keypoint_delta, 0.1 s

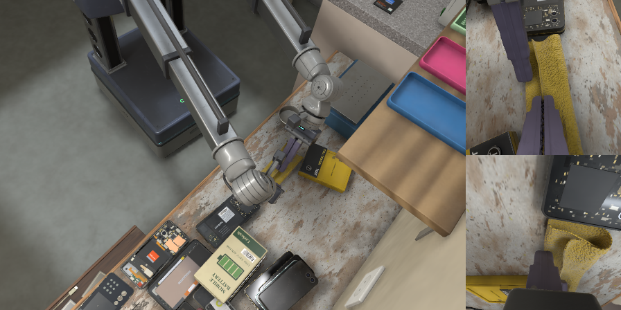R 184 964 418, 38 84 38, -75 5 66, 0. L 200 953 474, -35 80 -49, -74 9 67, 2. Camera 1740, 7 88 47, 100 -7 0

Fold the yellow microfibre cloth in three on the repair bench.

R500500500503501497496501503 L501500499504499497497500503
